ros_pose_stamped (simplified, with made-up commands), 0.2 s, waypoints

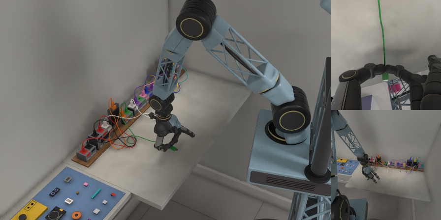R 540 -65 881, -9 -9 -99, -52 -84 12, 0, tips 0 -13 158, 30 113 166, 0 7 161, -30 113 166. Base. Camera 122 1434 2290, 22 -76 -61, -96 -27 -2
pose: {position: {x: 0.5400, y: -0.0651, z: 0.8814}, orientation: {x: 0.959, y: -0.275, z: -0.034, w: 0.054}}
gripper: {position: 0.0000}
thumb: {thumb_x: 0.0000, thumb_y: -0.0133, thumb_z: 0.1577}
index: {index_x: 0.0303, index_y: 0.1133, index_z: 0.1659}
middle: {middle_x: 0.0000, middle_y: 0.0069, middle_z: 0.1605}
ring: {ring_x: -0.0303, ring_y: 0.1132, ring_z: 0.1661}
base: {forward: 0.0000, left: 0.0000, turn_left: 0.000}

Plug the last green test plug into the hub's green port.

pose: {position: {x: 0.5401, y: -0.0652, z: 0.8811}, orientation: {x: 0.959, y: -0.275, z: -0.034, w: 0.054}}
thumb: {thumb_x: 0.0000, thumb_y: -0.0103, thumb_z: 0.1564}
index: {index_x: 0.0303, index_y: 0.1143, index_z: 0.1649}
middle: {middle_x: 0.0000, middle_y: 0.0018, middle_z: 0.1574}
ring: {ring_x: -0.0303, ring_y: 0.1133, ring_z: 0.1660}
base: {forward: 0.0000, left: 0.0000, turn_left: 0.001}
